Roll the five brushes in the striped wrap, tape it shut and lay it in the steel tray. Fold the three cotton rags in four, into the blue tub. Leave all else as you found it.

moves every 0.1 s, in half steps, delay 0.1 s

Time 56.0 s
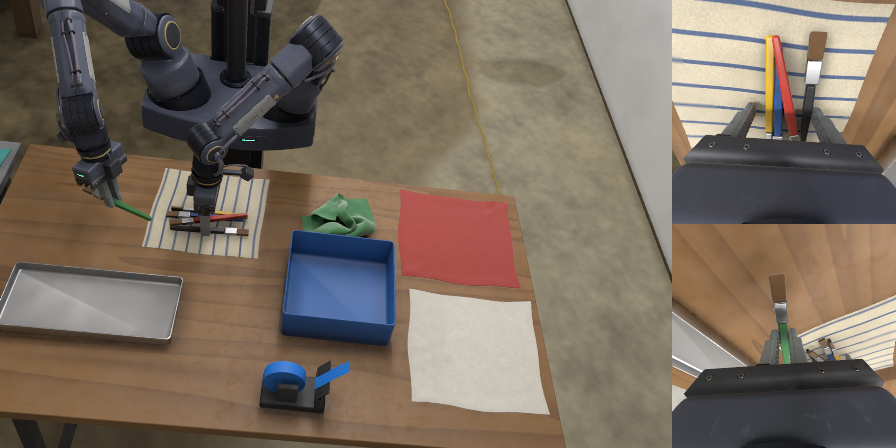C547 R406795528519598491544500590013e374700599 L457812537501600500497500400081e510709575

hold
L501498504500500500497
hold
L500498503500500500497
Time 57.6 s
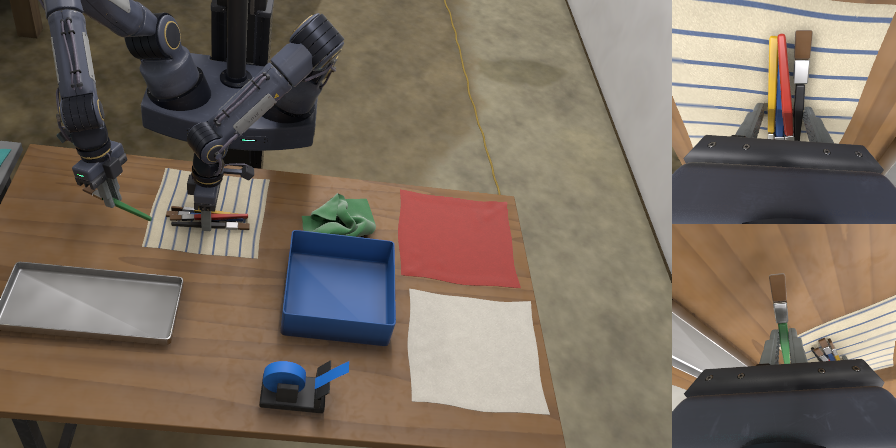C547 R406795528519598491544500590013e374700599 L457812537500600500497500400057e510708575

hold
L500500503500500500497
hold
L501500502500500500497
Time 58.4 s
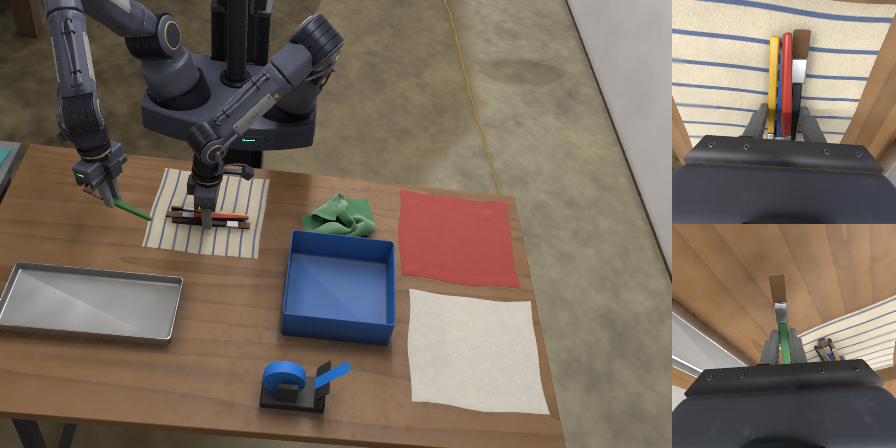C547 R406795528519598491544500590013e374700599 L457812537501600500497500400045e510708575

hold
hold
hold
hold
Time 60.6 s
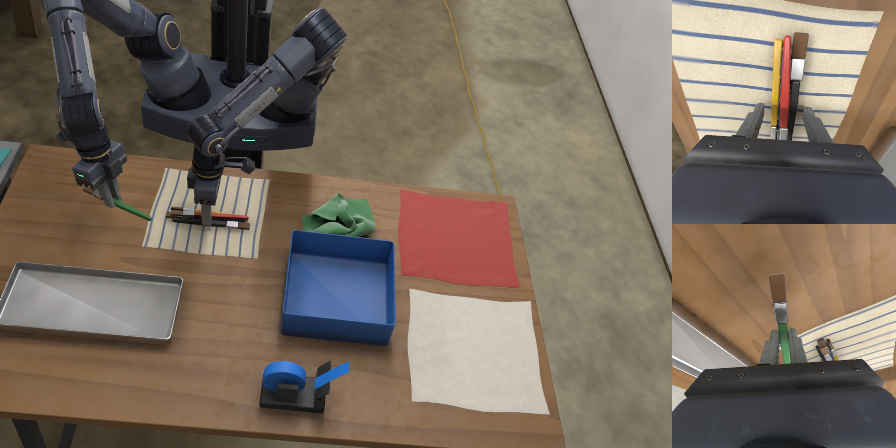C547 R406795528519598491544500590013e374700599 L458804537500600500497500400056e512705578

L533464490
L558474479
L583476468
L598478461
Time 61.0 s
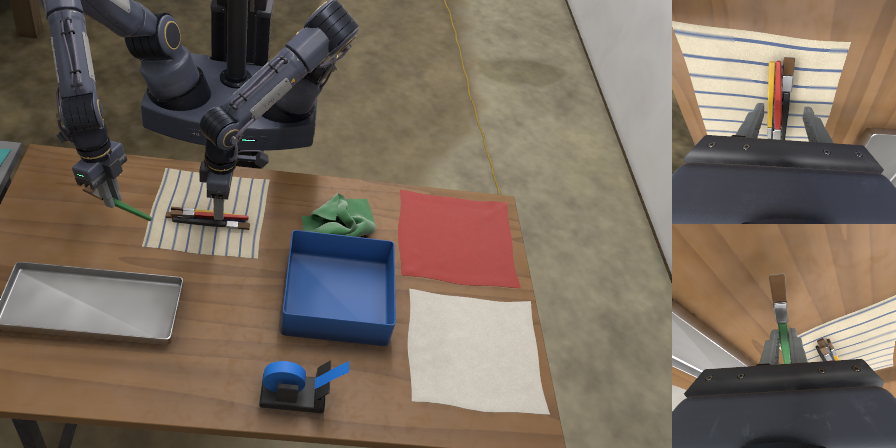C547 R406795528519598491544500590013e374700599 L470798533500600500497500400053e520702581

L601482461500500500497
L589486466
L567490474500500500497
L538492486
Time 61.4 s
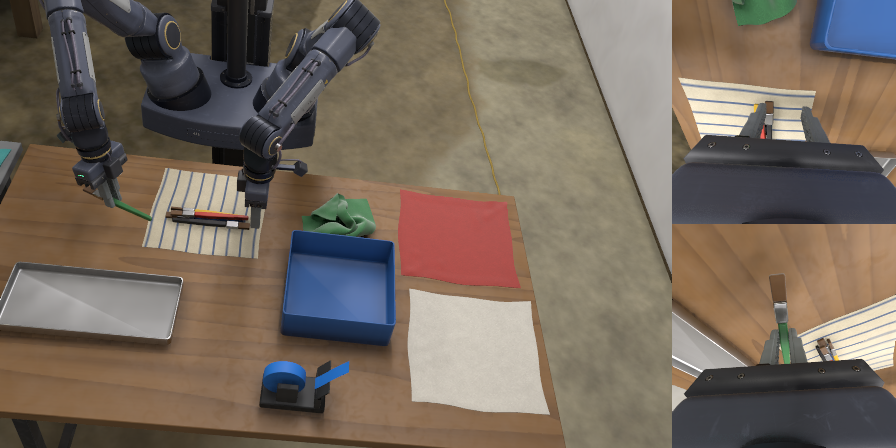C547 R406795528519598491544500590013e374700599 L488795525500600500497500400047e529702583

L517496496500500500497
hold
L501500502499500498497
hold
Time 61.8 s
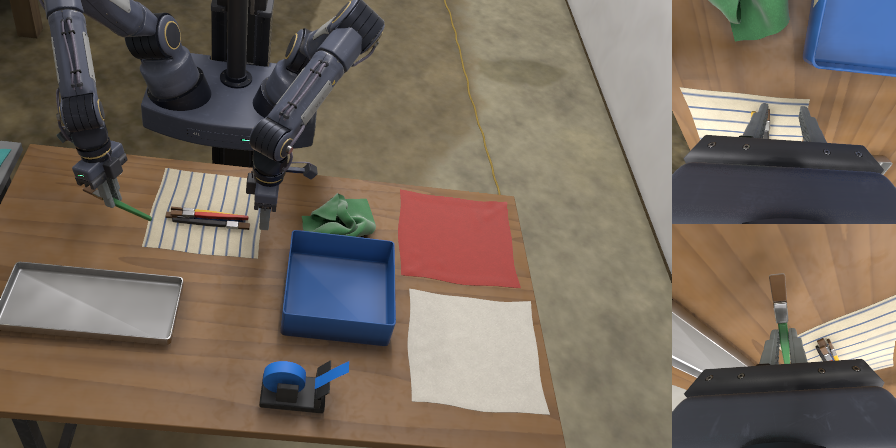C547 R406795528519598491544500590013e374700599 L490794524500600500497500400041e530702583

L500498503500500500500
R507498502500496500500
R521498503500488500500
R543500508500482500500
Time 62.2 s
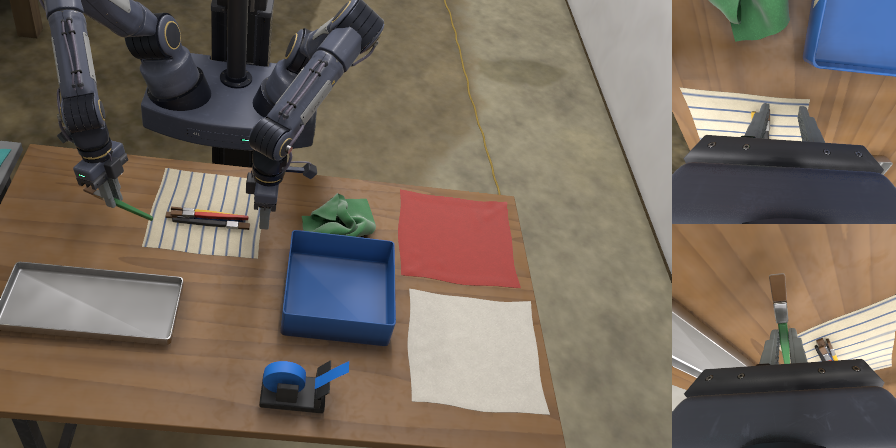C547 R408795528519598492541500591013e374700598 L490794524500600500497500400041e530702583

R564500511500480500500
R584502512500480500500
R598502514500480500500
R604504514500480500500
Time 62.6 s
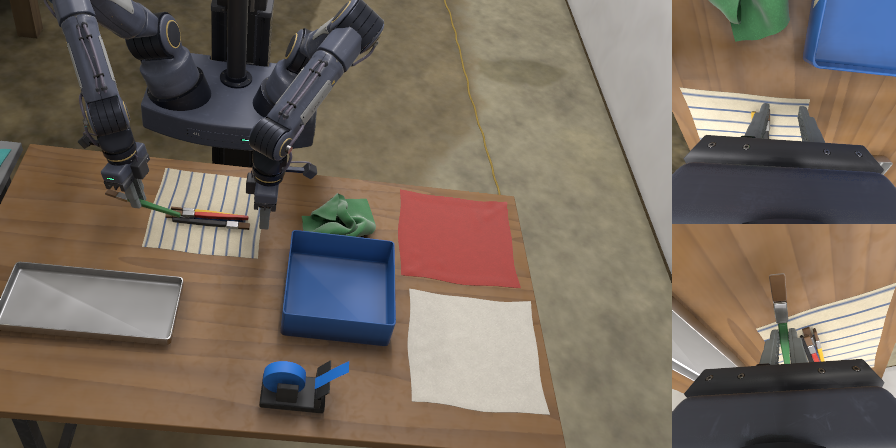C547 R425796531520598495527499596013e380700593 L490794524500600500497500400041e530702583

R603504513500480500500
R591504512500480500500
R577506510500480500500
R563512509499482498500
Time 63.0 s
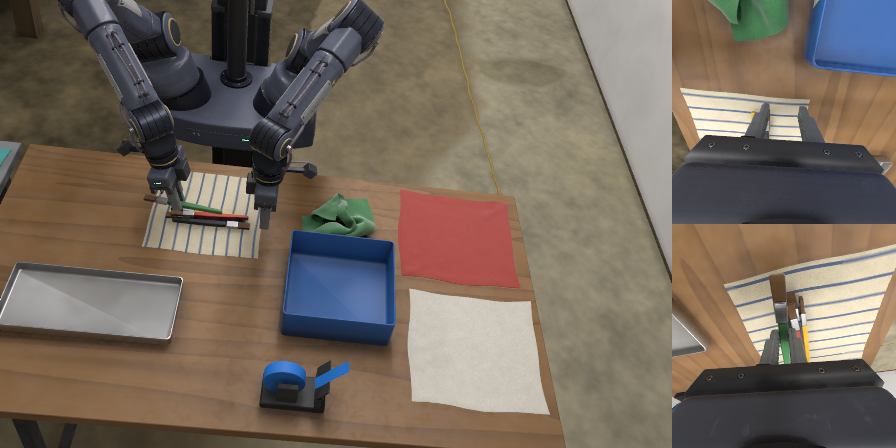C547 R445797533520598499511499599013e389703587 L490794524500600500497500400041e530702583

R548520507499488498500
R535524504499492498500
R527524504499494498500
R517518504500496500500
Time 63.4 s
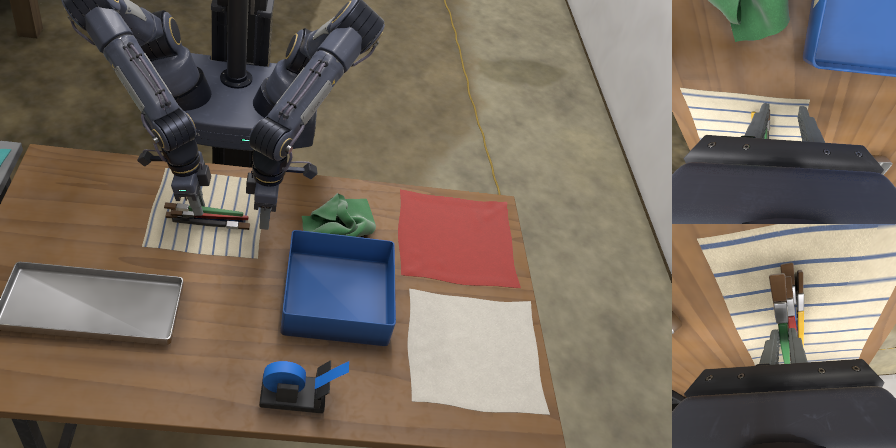C547 R454803534521598500504500600013e394706582 L490794524500600500497500400041e530702583

R507508502
hold
hold
hold
hold
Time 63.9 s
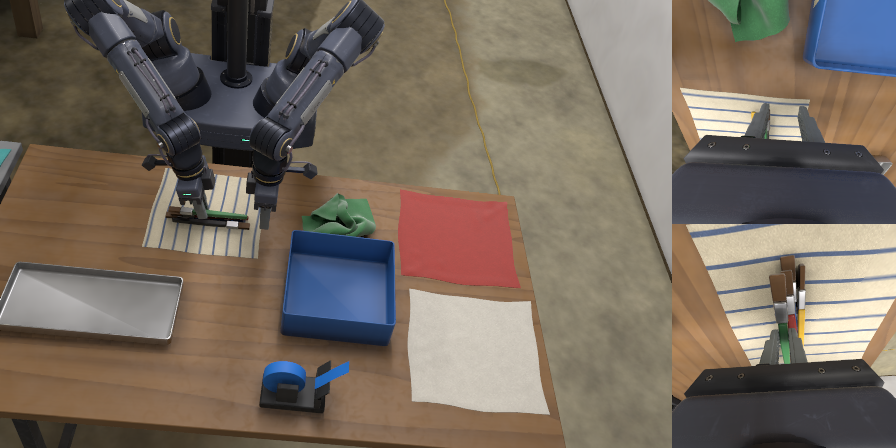C547 R455804534521598500503500600013e394707581 L490794524500600500497500400041e530702583

R500504500497498500500
R500510500497496500500
R500512500500494500500
R499512498500494500515
R500506500498496501509
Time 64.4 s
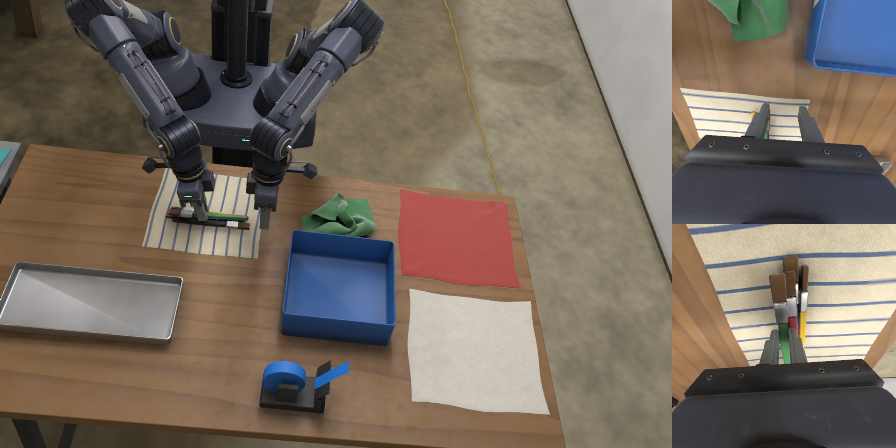C547 R455806533521598500500500600013e394708580 L490794524500600500497500400041e530702583

hold
R500498503
hold
hold
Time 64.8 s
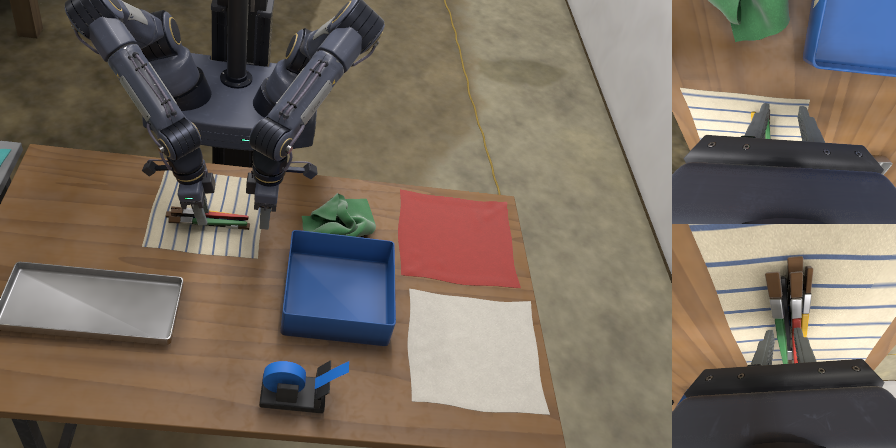C547 R455807533520598499499501600022e395708580 L490794524500600500497500400041e530702583

hold
hold
hold
R498490501
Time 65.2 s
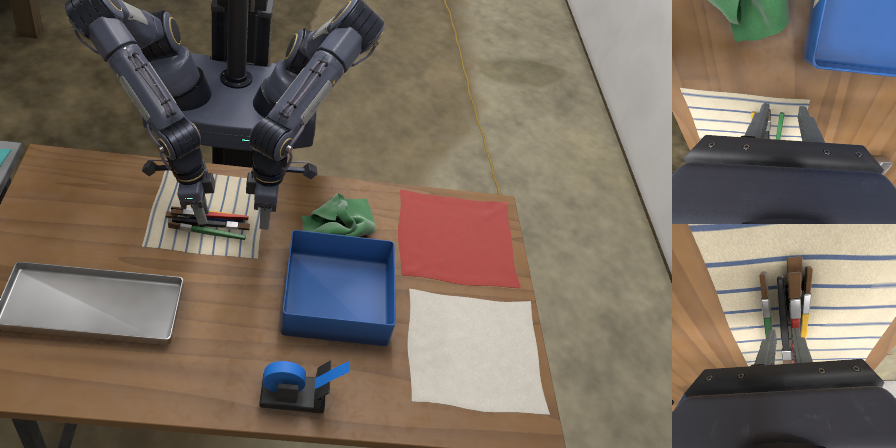C547 R455807533520598499499501600022e395708580 L490794524500600500497500400041e530702583

R498478501500500500504
R497468503
R492466499500502500509
R466470482501504507500
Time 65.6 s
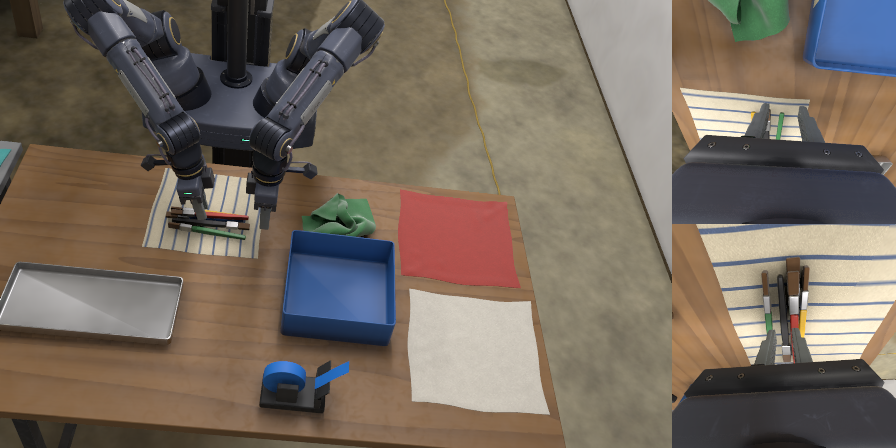C547 R454801533520598499499501600024e394706582 L490794524500600500497500400041e530702583

R440476464500504516512
R427482457501504520500
R429486460501504520500
R456492477500504513500
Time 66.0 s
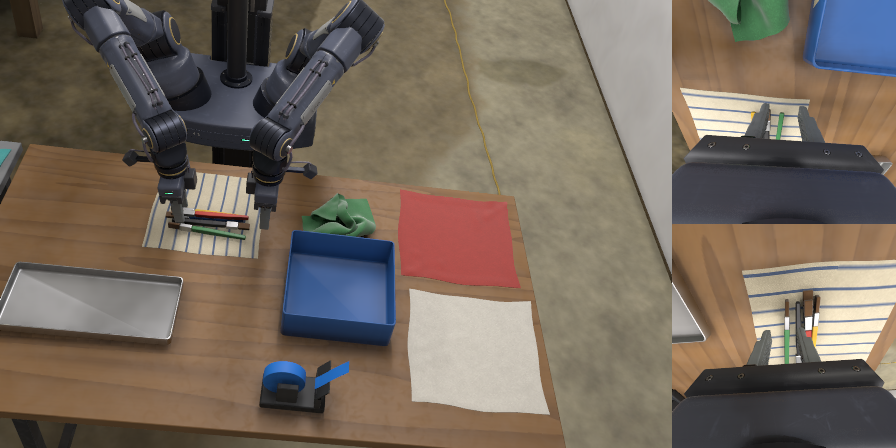C547 R440797524507600500503500600036e393706582 L490794524500600500497500400041e530702583

R486496493
hold
hold
R499506496501500502500 L485506492502500499497
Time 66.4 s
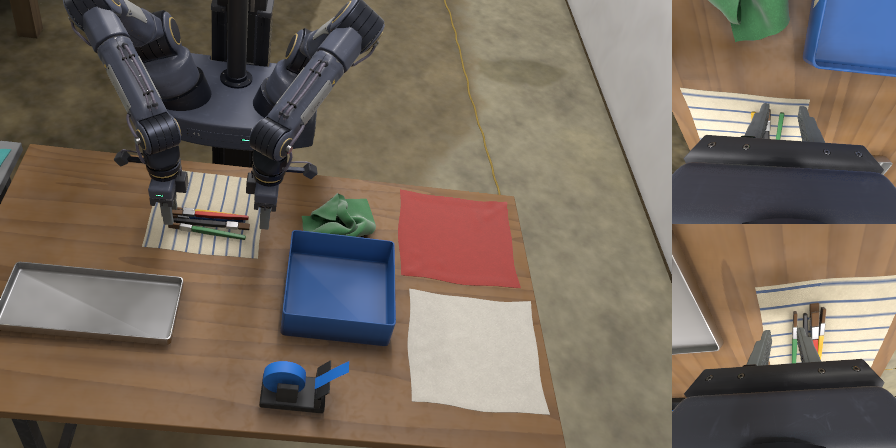C547 R438796523505600500503500600036e394706582 L490794524500600500497500400041e530702583

R499512490501500504500 L467514483
R499518483502500506500 L451526473503500500500e471536459
R497522479502500506497 L442532468e463546453
R497528479 L447536472501500502497
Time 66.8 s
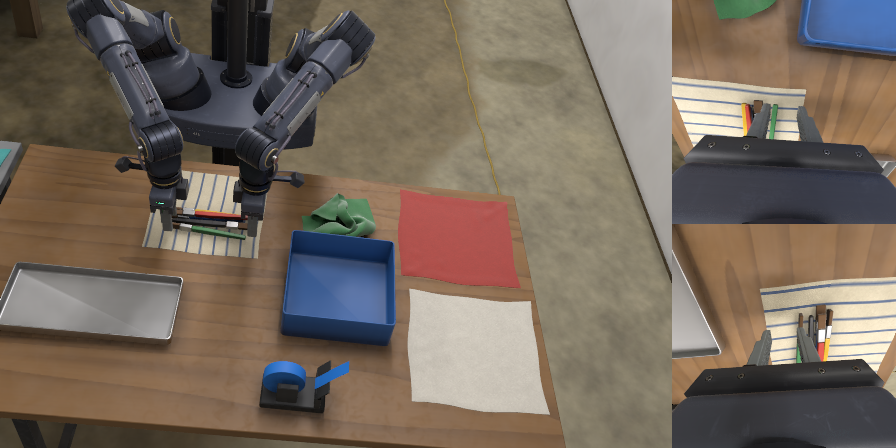C547 R438800519502600502503498600036e397710578 L481800519500600502497502400038e524709575

R497528484503500503500 L456534479500500500500
R498528491501500504497 L474534488
R500530497 L486532496
R502528499 L494528500
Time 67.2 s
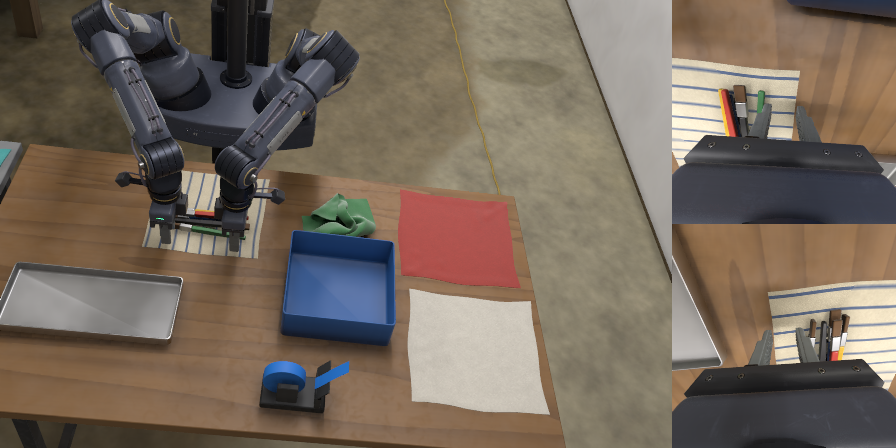C547 R438808517499600503503497600033e399714574 L474808515500600502497502400035e518715570

R500522500499500498500 L497522500
R498516501 L500516500
R500510503 L501508502500500500500
R501506502 L500506503
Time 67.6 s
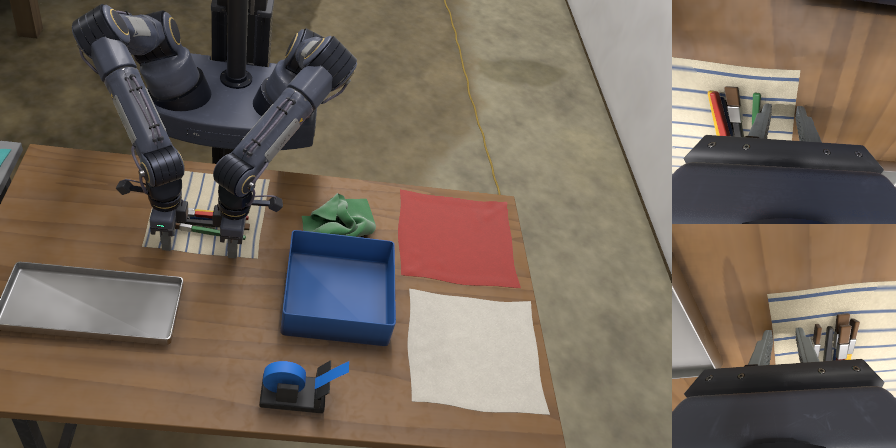C547 R438811517500600502503498600033e399716573 L474811515500600503497503400035e518717569

hold
R498500501
hold
hold
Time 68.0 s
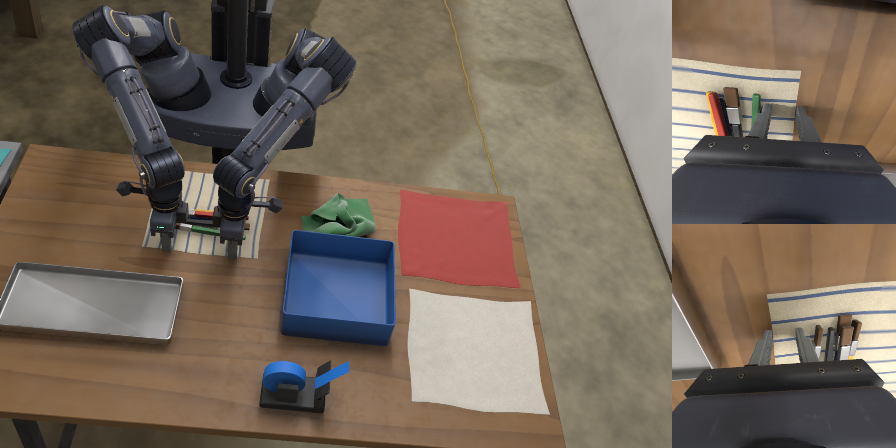C547 R437812516500600502503498600033e399716573 L474812515500600502497502400035e517718569

R501498502
L501500502
hold
hold
L500500503
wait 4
R500500503 L500500503
R500504503 L500502503
L500504500
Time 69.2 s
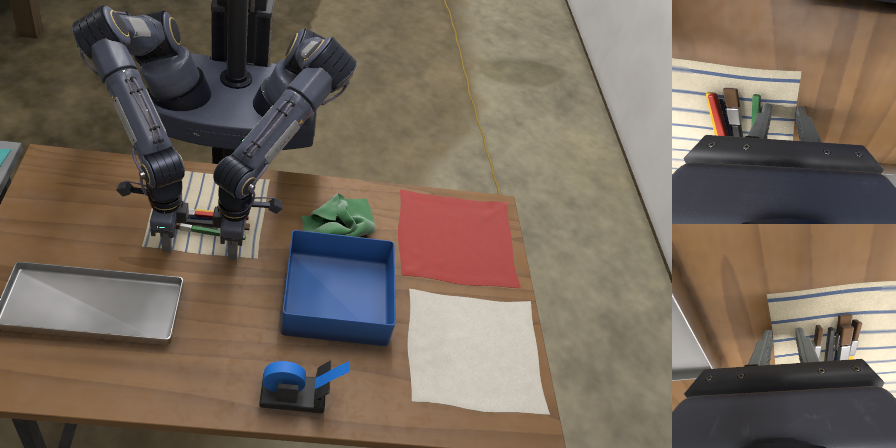C547 R438812517500600502503498600033e399716573 L474812515500600502497502400035e518718569

R500504500 L500506500
L500506503
hold
hold
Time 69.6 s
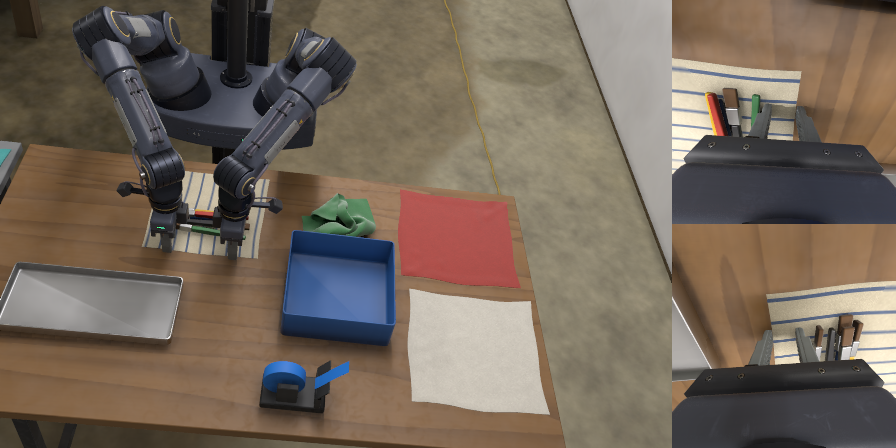C547 R438812516500600502503498600033e399717573 L474812515500600502497502400035e517718569

R500504503500500500496 L500506503500500500494
hold
hold
L501506504503500500500
hold
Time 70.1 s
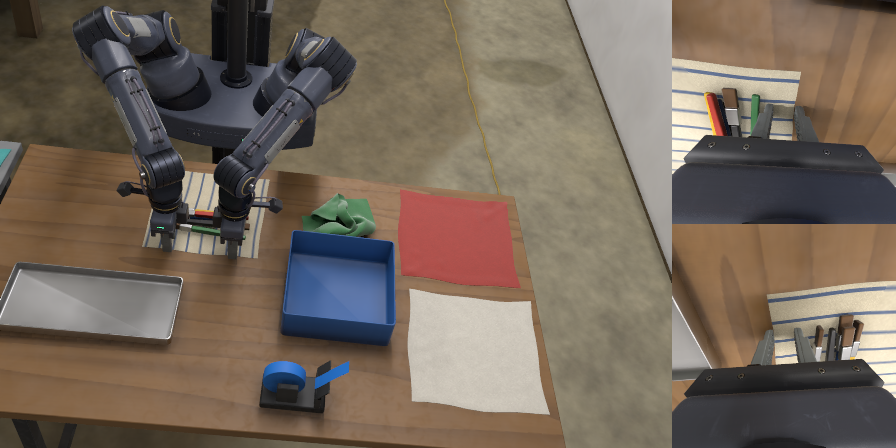C547 R438812516500600502503498600029e399717573 L474812515500600501497501400029e518718569

hold
R500504506503500500496 L501506504502500499495
L501506507
R499504508501500502495 L501506510502500499495
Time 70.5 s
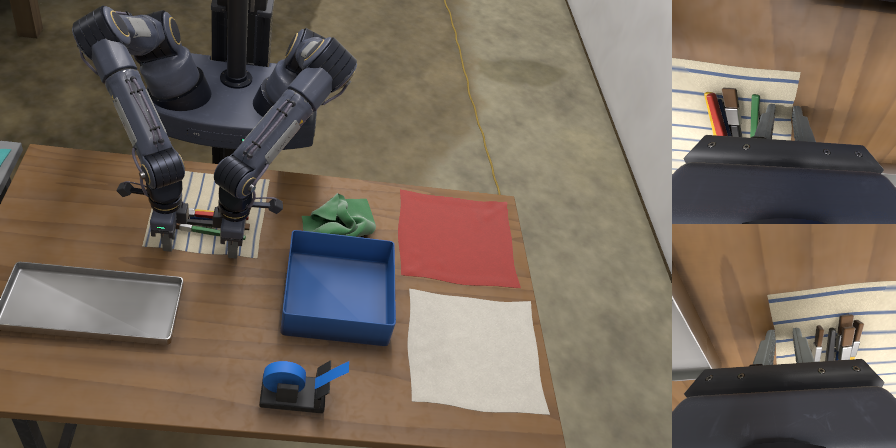C547 R438812516500600502503498600025e399717573 L474812515500600502497502400025e518718569

R501504510 L501506510
R501502510502500499494 L501504510503500500495
R501502510 L502504512
R499502511500500500495 L502504512502500499495
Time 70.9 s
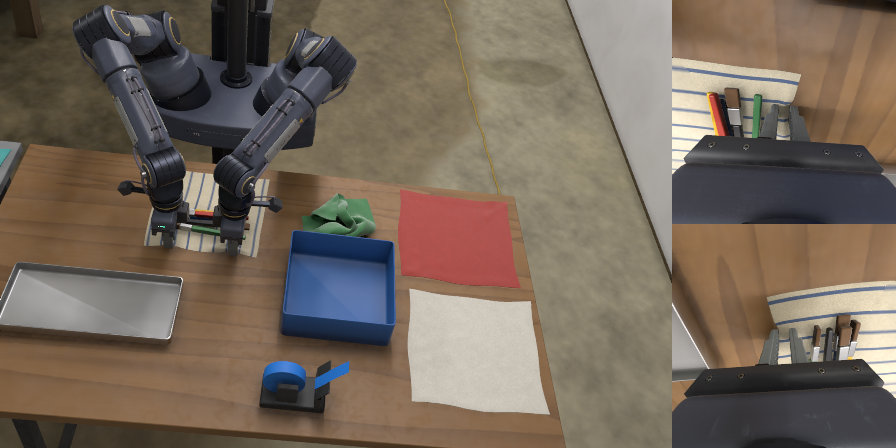C547 R438812518500600502504498600015e399716573 L474812516500600502497502400015e518717569

R499502511 L502504512
R499502508501498502497 L502504512500500500497
R501502507 L501504510
R501502507500500500505 L501504507
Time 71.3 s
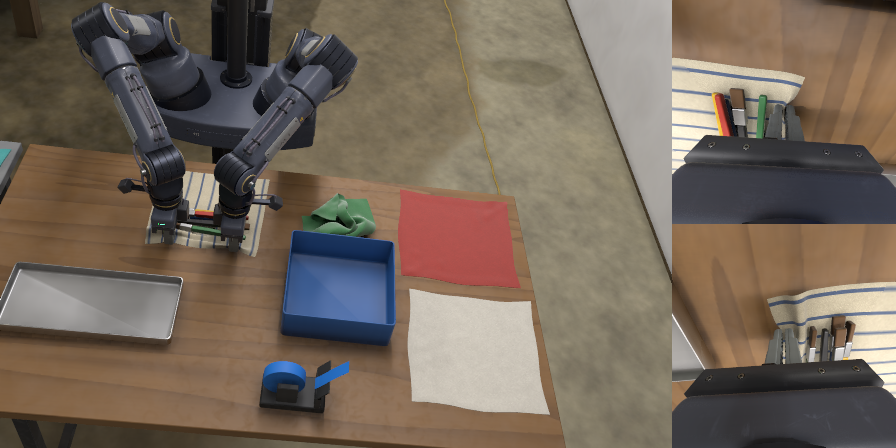C547 R438812519500600502503498600003e399715574 L474813518500600502497502400005e518716570

hold
hold
L501504504
R500502503500500500497 L501504504502500499497
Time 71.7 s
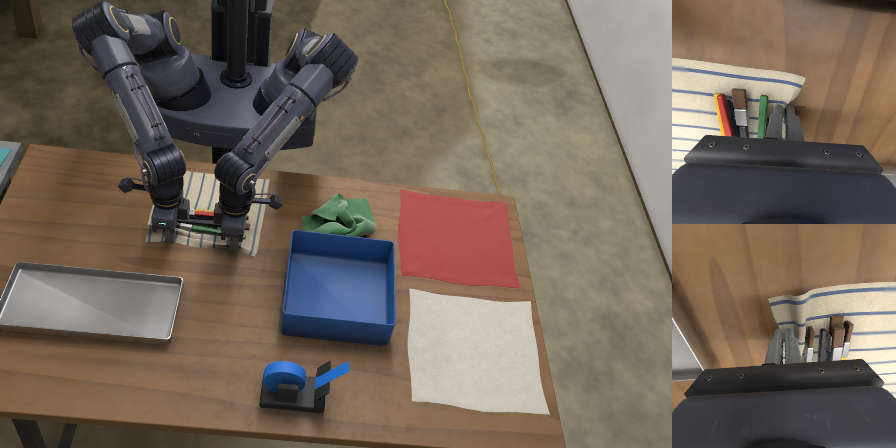C547 R438812520500600502503498600005e398715574 L474813518500600502497502400005e518716570

R500502506
L501502504
hold
L501504504
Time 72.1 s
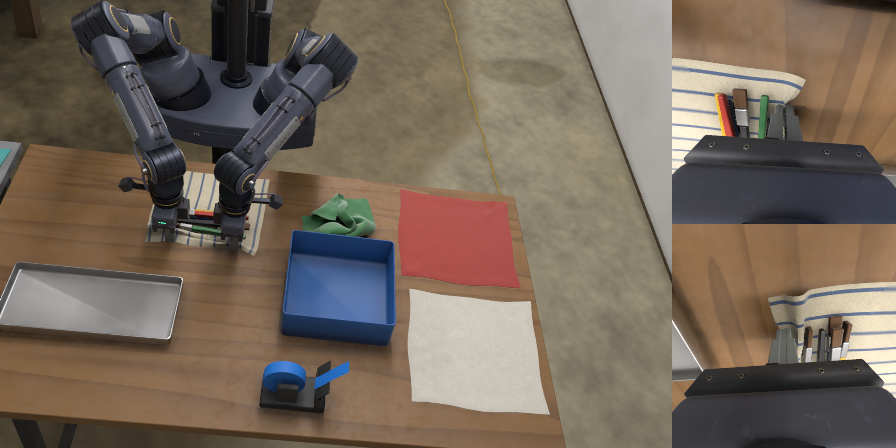C547 R438812520500600502503498600000e398714574 L474813518500600502497502400002e518716570

hold
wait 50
R498494501
R500486500498500501500
R500482497497500500500
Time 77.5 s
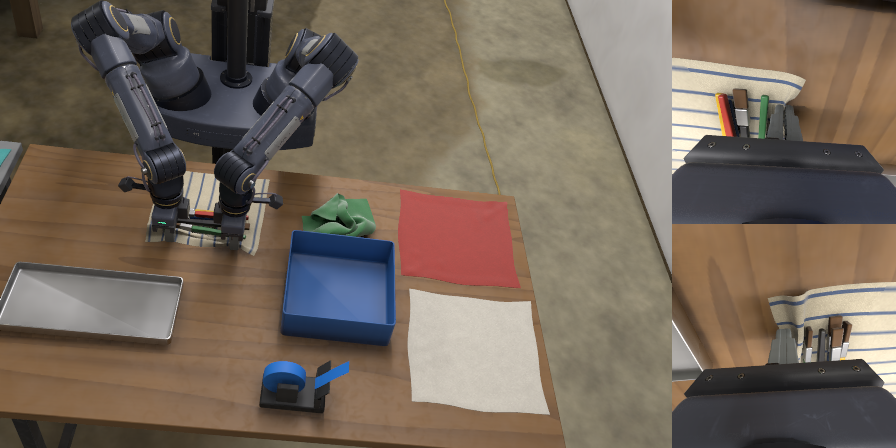C547 R438812520500600502503498600000e398714575 L474813518500600502497502400002e518716570

R500482497497500500517
R500488494497500500500
R501494492497500500534
R499498490500500500500
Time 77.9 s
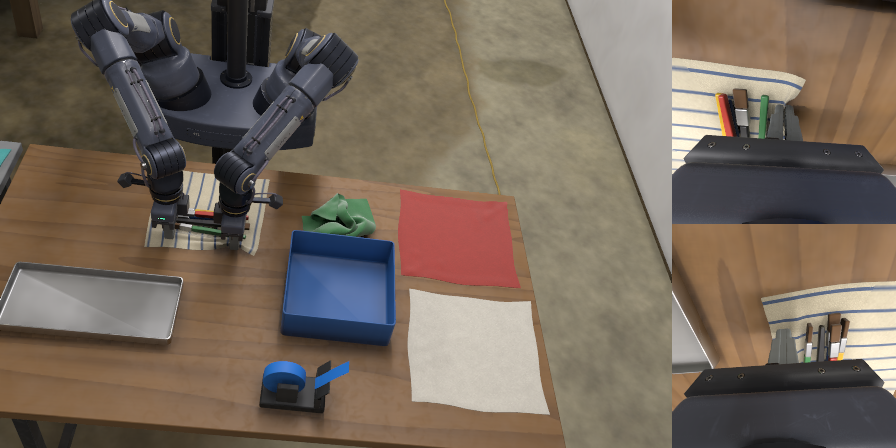C547 R438809519500600500503500600003e398713576 L474813519500600502497502400002e518716570

R499500490
hold
hold
hold
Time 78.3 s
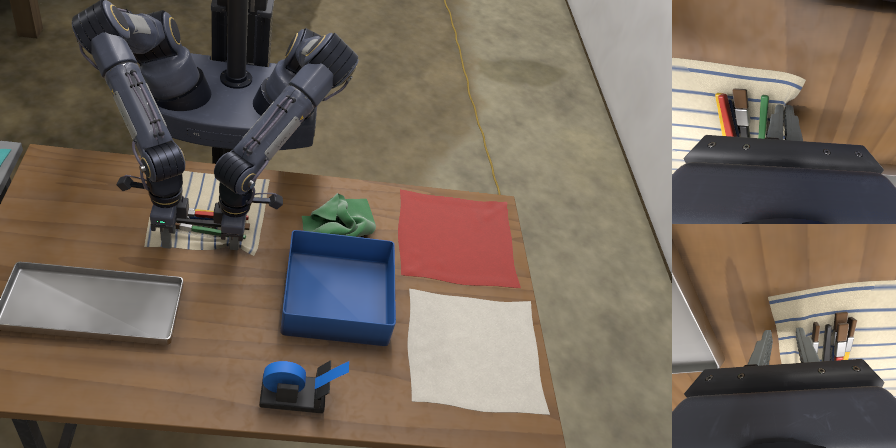C547 R438809517500600500503500600034e399714575 L474813519500600502497502400002e518716570

R500502503
R500506506500500500497
R499510508
R501512507
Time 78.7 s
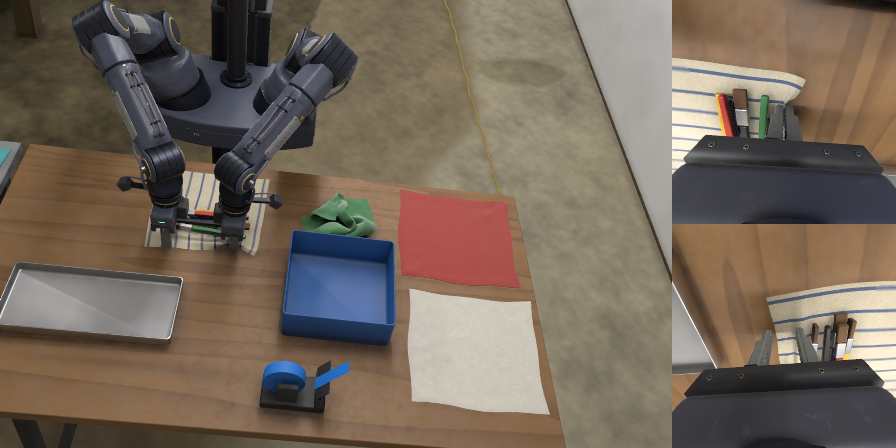C547 R438810518500600500503500600034e399714575 L474813519500600502497502400002e518716570

R501510504
R500508503
R498506501
R498506501
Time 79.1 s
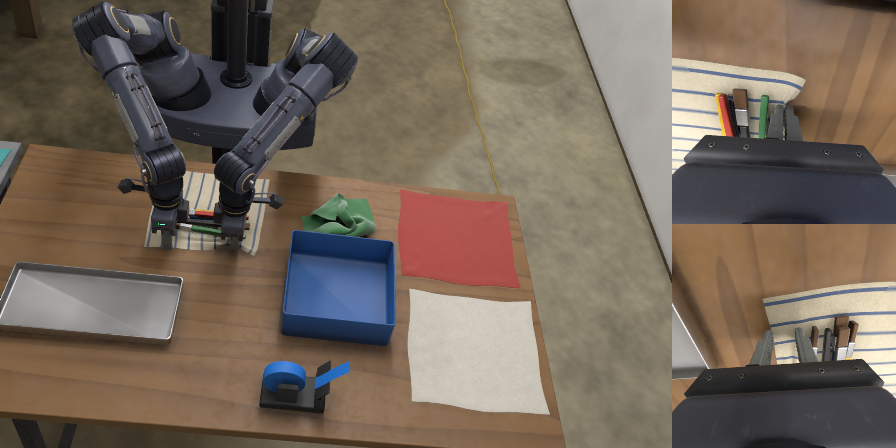C547 R438812518500600500503500600031e399715574 L474813519500600502497502400002e518716570

hold
R500504503500500500493
hold
R500504506
R499502508
R500502513
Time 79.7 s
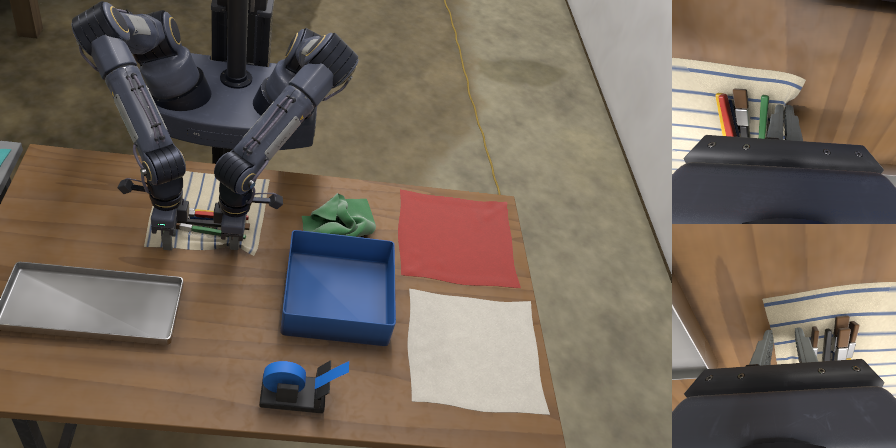C547 R438812518500600500503500600024e399714574 L474813519500600502497502400002e518716570

R500502513500500500493
R502502512
R501502510500500500493
R499502508
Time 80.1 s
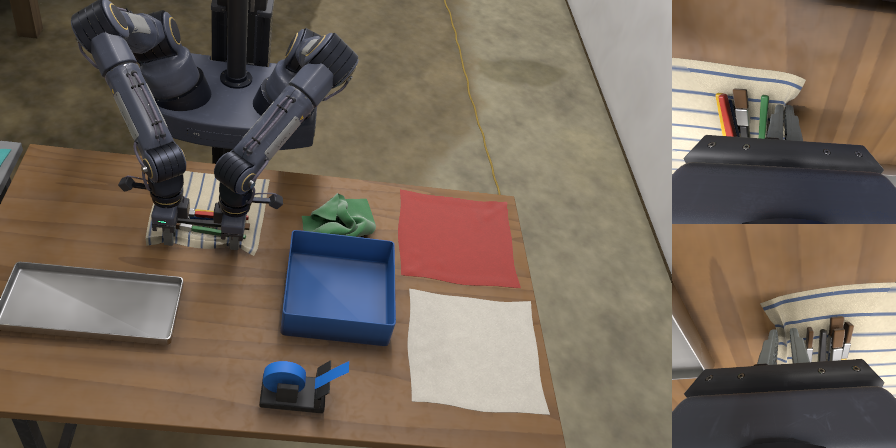C547 R438812520500600500503500600011e398713575 L474813519500600502497502400002e518716570

R500502506500500500496
hold
R500502503501500502497
hold
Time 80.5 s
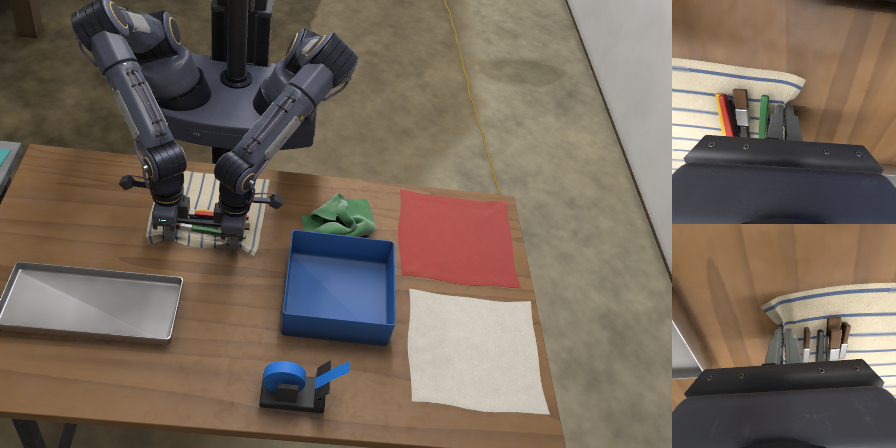C547 R438812521500600499503501600002e398713575 L474813519500600502497502400002e518716570

hold
R501494502496500498500 L500496503494500500500
R503486503492500499500 L500486506487502500500
R501476504487500500500 L499476511484502500500
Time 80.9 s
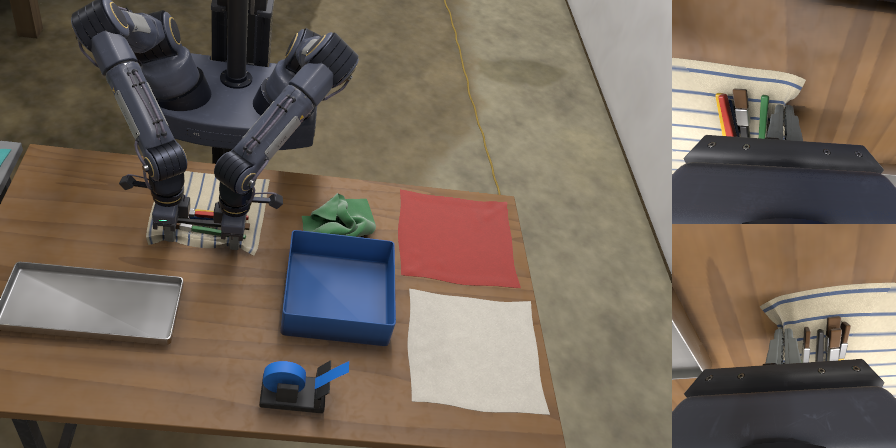C547 R438812521500600498503502600002e398712577 L474812519500600500497500400002e519714571

R501470507487500500500 L500470513483500501500
R502472512483500501500 L500474516480500501500
R502476514477500501500 L500478518477500501500
R500480521474500501500 L501480520474500501500
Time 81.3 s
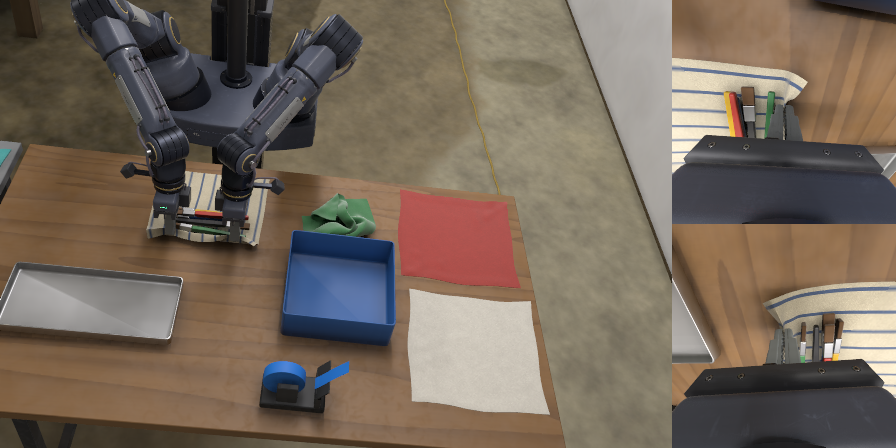C547 R438806523499599483503517599002e398704583 L474806522500599483497483401002e520705579

R501486526474500501500e503462537 L501484523474500501500
R502490530474500501500 L501488528474500501500
R500492531474500501500 L500492531474500501500
R501492528474500501500 L501494528474500501500
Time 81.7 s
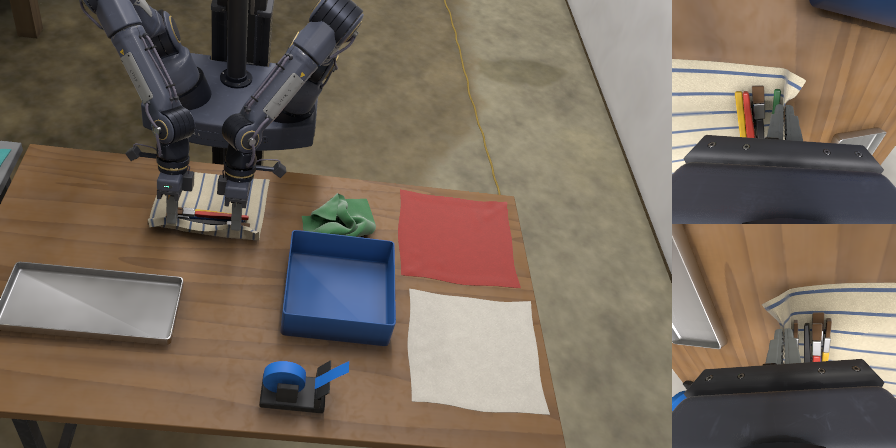C547 R438804528499594467503533594002e400695592 L474804527499594467497467406002e517696588

R500494521477500501500 L501494523477500501500
R500498513486500502500 L500496513487500500500
hold
hold
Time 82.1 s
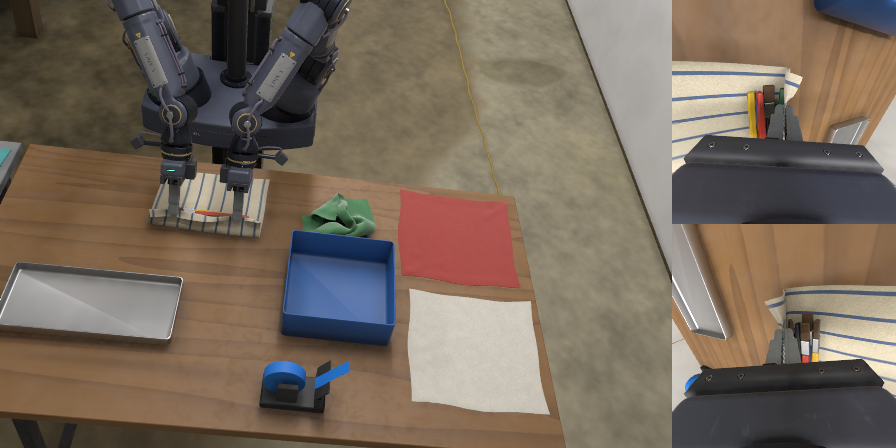C547 R438803531498589454503546589002e406691597 L474803530498589455497455411002e513692593

hold
hold
hold
hold
